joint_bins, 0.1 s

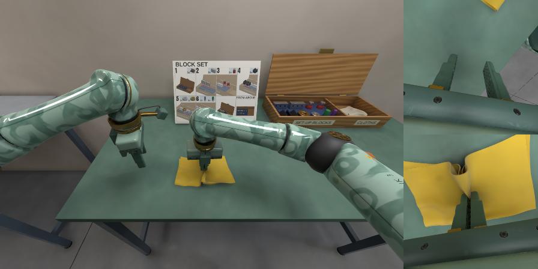R joints 81 13 -83 89 110 -113 109, 476 -9 890, 1 1 -100, 5 -100 -1, 3. L joints 84 42 -68 115 135 -134 45, 439 179 994, 0 1 -100, -97 -24 0, 43. Torso joints 301. Base. Head 0 43. Camera 164 0 1342, 73 0 -68, 0 -100 0

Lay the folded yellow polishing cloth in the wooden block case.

130 129 128 130 131 127 130 3 128 128 128 128 128 128 128 100 128 128 128 128 128 128
